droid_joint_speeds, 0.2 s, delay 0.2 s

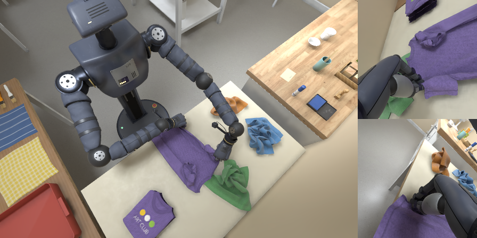R joints 73 18 -101 102 70 -35 0, 392 118 843, 0 10 -100, 3 99 10, 0, tips 13 44 125, 22 49 125, 3 50 126, -13 47 122, -28 50 110. L joints 62 20 -48 46 80 -70 -58, 682 159 861, -1 0 -100, -38 93 0, 0, tips 14 -40 125, 21 -51 126, 5 -50 125, -12 -47 122, -28 -49 109. Torso joints 697. Base. Camera 684 -140 1839, -29 26 -92, 63 78 2

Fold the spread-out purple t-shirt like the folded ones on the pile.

[-0.04, 0.22, 0.02, 0.14, 0.06, 0.18, -0.16, 1.00, 0.000, 0.000, 0.000, 0.000, 0.000, 0.000, 0.000, 0.000, 0.000, 0.000, 0.000, 0.000, 0.000, 0.000, 0.000, 0.02, -0.06, -0.03, 0.11, -0.08, 0.02, 0.22, 1.00, 0.000, 0.000, 0.000, 0.000, 0.000, 0.000, 0.000, 0.000, 0.000, 0.000, 0.000, 0.000, 0.000, 0.000, 0.000, 0.000, 0.000, 0.000, 0.00]
